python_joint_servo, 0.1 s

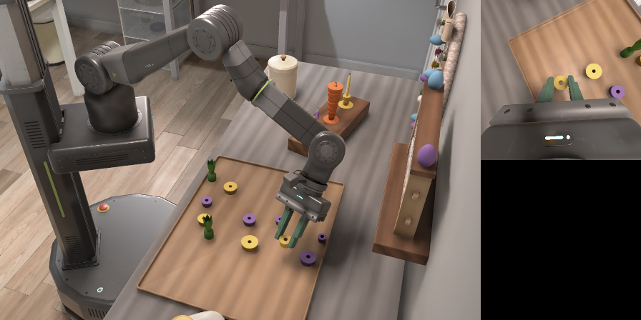R joints 41 70 48 -35 74 -64, 454 -575 75, -46 -34 -82, -60 80 0, 27. Torso joints 412. Base. Camera 229 -1293 934, 13 76 -64, 98 -18 -1
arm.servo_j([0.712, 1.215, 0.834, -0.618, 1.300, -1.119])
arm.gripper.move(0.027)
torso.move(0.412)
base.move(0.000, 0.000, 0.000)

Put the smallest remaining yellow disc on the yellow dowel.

arm.servo_j([0.647, 1.147, 0.918, -0.627, 1.288, -1.101])
arm.gripper.move(0.000)
